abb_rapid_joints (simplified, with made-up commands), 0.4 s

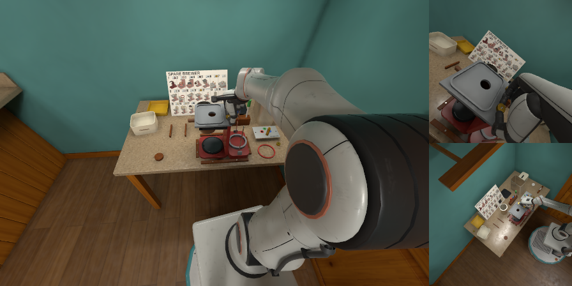R joints 12 -8 123 1 34 -23, 562 -69 270, -1 0 -100, 100 -8 -1, 7, tips 24 47 154, 25 86 156, 9 64 89, -15 61 79, -31 59 72. Torso joints 474. Base. Camera 16 138 786, 62 -15 -77, -24 -97 0
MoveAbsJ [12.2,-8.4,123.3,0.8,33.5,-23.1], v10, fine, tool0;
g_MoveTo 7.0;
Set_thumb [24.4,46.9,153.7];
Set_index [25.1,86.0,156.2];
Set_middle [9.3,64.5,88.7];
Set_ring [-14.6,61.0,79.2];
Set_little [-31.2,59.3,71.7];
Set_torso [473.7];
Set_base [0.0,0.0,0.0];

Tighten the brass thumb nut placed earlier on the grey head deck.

MoveAbsJ [9.9,-9.4,124.4,-10.4,32.5,-5.4], v150, fine, tool0;
g_MoveTo 0.0;
Set_thumb [25.6,59.3,148.9];
Set_index [28.0,71.4,149.3];
Set_middle [9.3,64.5,88.6];
Set_ring [-15.0,61.5,78.9];
Set_little [-30.4,58.9,72.1];
Set_base [-0.1,0.0,0.0];
